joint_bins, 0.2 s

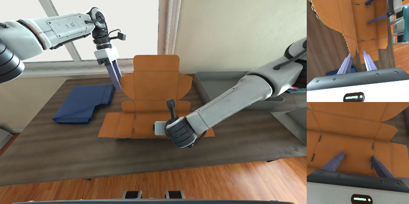R joints 102 18 -123 129 -132 76 -57, 414 -71 819, 55 0 -83, 0 -100 0, 108. L joints 103 19 -104 46 -58 100 -61, 554 165 965, -25 -18 -95, -97 0 25, 42. Torso joints 309. Base. Head 0 47. Camera 147 0 1278, 68 0 -73, 0 -100 0

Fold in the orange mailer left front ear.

128 128 128 128 128 128 128 215 134 150 124 156 122 118 125 134 128 128 128 128 128 128
